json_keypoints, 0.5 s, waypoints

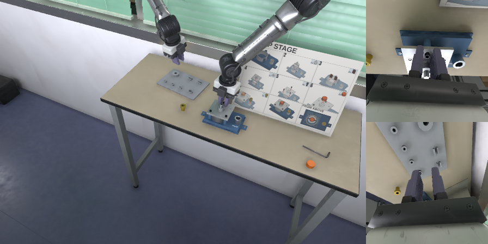R -113 -219 148, -26 3 -97, -97 0 26, 20. L -96 58 72, 0 0 -100, -11 99 0, 16. Base. Camera 624 460 798, -51 -45 -73, -66 75 0
{"right": {"points": [-82.4, -222.8, 264.4, -93.9, -219.2, 143.3, -132.8, -219.4, 153.7]}, "left": {"points": [-95.8, 58.0, 191.7, -97.7, 75.7, 71.7, -93.9, 39.7, 71.7]}, "base": [0.0, 0.0, 0.000]}

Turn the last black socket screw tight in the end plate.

{"right": {"points": [-82.3, -222.7, 264.3, -93.8, -219.1, 143.3, -132.7, -219.3, 153.6]}, "left": {"points": [-95.8, 58.1, 192.0, -96.9, 67.7, 71.9, -94.7, 47.9, 72.0]}}
